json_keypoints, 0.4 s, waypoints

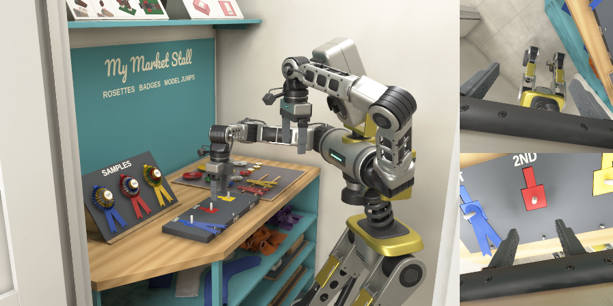R 463 -148 952, 1 0 -100, -67 -75 -1, 58. L 313 135 1192, 0 0 -100, 0 -100 0, 110. Base. Camera 789 1346 1533, -23 -93 -27, -97 24 0
{"right": {"points": [461.3, -147.7, 1071.9, 488.6, -118.4, 952.2, 436.5, -176.8, 951.6]}, "left": {"points": [313.5, 135.5, 1311.8, 313.5, 70.2, 1192.0, 313.4, 200.2, 1191.7]}, "base": [0.0, 0.0, 0.000]}

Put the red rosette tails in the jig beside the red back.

{"right": {"points": [366.3, -266.7, 1062.4, 392.1, -237.1, 942.4, 340.4, -295.9, 942.3]}, "left": {"points": [313.5, 135.4, 1311.7, 313.6, 70.2, 1191.8, 313.5, 200.2, 1191.6]}, "base": [-0.2, 0.0, 0.000]}
